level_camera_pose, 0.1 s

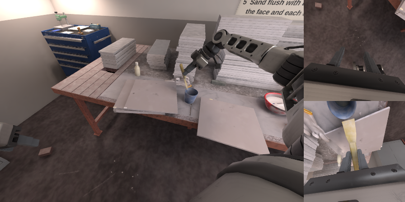R 184 317 572, -55 82 16, -27 1 -96, 19. L -379 322 157, -7 94 33, 98 0 21, 55. Base. Head -27 43. Camera 1323, 0 68 73, 100 0 0
R546579393445582516473501404019 L405581289493594533598500521055 B500500500 E500500

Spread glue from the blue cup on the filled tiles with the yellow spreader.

R535575386449586505495503400000
